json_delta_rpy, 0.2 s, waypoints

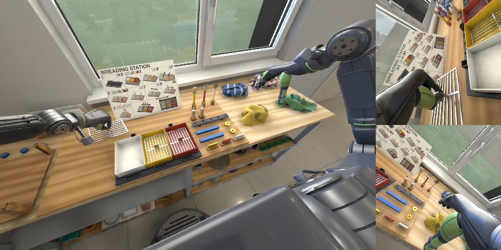R 374 -464 1093, 0 0 -100, 100 0 0, 96, tips 15 -12 123, 21 106 124, 4 106 125, -13 107 122, -28 104 102. L 604 201 907, 34 13 -93, -57 82 -9, 0, tips 12 -41 123, 17 -52 126, 6 -44 64, -10 -41 57, -21 -40 52. Base. Camera 96 -29 1372, 62 -23 -75, -35 -94 0

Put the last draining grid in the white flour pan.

{"right": {"position": {"x": -0.5, "y": -0.9, "z": -0.2}, "rotation": {"roll": 0.0, "pitch": -0.1, "yaw": 0.0}}, "left": {"position": {"x": -37.0, "y": -18.8, "z": 7.0}, "rotation": {"roll": -0.4, "pitch": 0.0, "yaw": 14.3}, "thumb": {"thumb_x": 10.0, "thumb_y": -35.0, "thumb_z": -20.0}, "index": {"index_x": 7.5, "index_y": 36.7, "index_z": -23.6}, "middle": {"middle_x": 0.0, "middle_y": -1.0, "middle_z": -1.4}, "ring": {"ring_x": -0.1, "ring_y": -0.2, "ring_z": -0.5}, "little": {"little_x": 0.5, "little_y": 0.1, "little_z": 0.1}}, "base": {"forward": -0.2, "left": 0.2, "turn_left": 0.0}}
